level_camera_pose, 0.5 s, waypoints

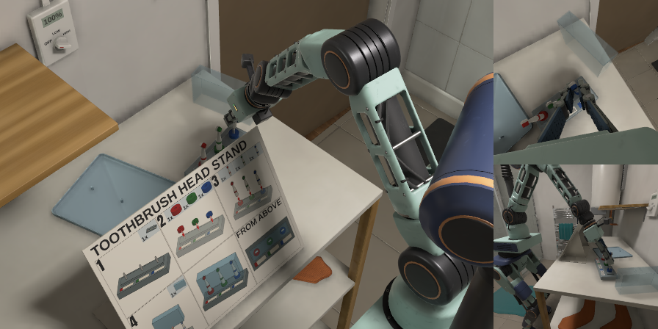R -23 1163 1155, -29 84 46, 83 -1 55, 12. Base. Camera 2078, 0 75 66, 100 -1 0
R494791539471584546583499555012 B500500500

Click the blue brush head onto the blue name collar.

R494795539471584546583498556001 B499500500
